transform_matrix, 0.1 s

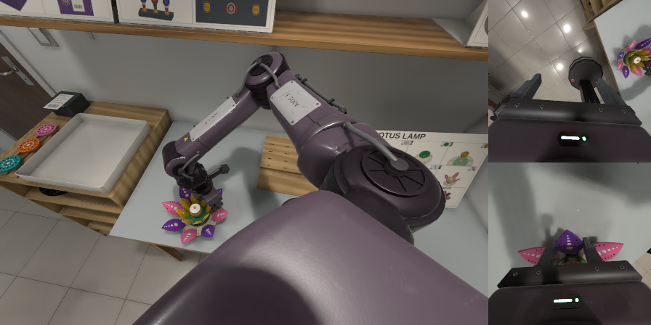R 405 -200 63, -3 -23 -97, -99 16 0, 50. L 428 279 422, 0 0 -100, 0 -100 0, 110. Base. Head -45 54. Camera 108 -51 716, 42 -42 -81, -71 -71 0
right matrix: -0.154 -0.987 -0.035 0.405 -0.959 0.158 -0.234 -0.200 0.236 -0.003 -0.972 0.063; gripper: 0.050
left matrix: 1.000 0.000 -0.002 0.428 0.000 -1.000 -0.001 0.279 -0.002 0.001 -1.000 0.422; gripper: 0.110
base: 0.000 0.000 0.000
head: -0.786 0.934

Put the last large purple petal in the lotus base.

right matrix: -0.154 -0.987 -0.035 0.405 -0.959 0.158 -0.233 -0.200 0.236 -0.003 -0.972 0.059; gripper: 0.041
head: -0.785 0.934
